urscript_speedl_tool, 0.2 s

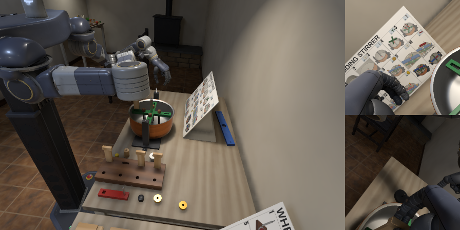R -169 453 847, 1 100 2, 14 -2 99, 8, tips 15 35 125, 24 58 126, 7 59 125, -10 43 56, -22 42 50. L -37 453 985, 0 100 0, -96 0 28, 32, tips 15 -23 124, 24 -70 126, 6 -70 125, -10 -40 66, -21 -39 59. Base. Camera 696, 4 57 82, 100 -7 0

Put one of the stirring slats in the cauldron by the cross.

speedl(in_tool([0.002, -0.008, 0.042, 0.01, 0.00, -0.06]), a=5) # right
rq_move(255) # right
set_thumb([0.000, 0.000, 0.000]) # right
set_index([0.000, 0.000, 0.000]) # right
set_middle([0.000, 0.000, 0.000]) # right
set_ring([0.000, 0.000, 0.000]) # right
set_little([0.000, 0.000, 0.000]) # right
speedl(in_tool([0.000, 0.000, 0.000, 0.00, 0.00, 0.00]), a=5) # left
rq_move(169) # left
set_thumb([0.000, 0.000, 0.000]) # left
set_index([0.000, 0.000, 0.000]) # left
set_middle([0.000, 0.000, 0.000]) # left
set_ring([0.000, 0.000, 0.000]) # left
set_little([0.000, 0.000, 0.000]) # left
set_base([0.000, 0.000, 0.00])
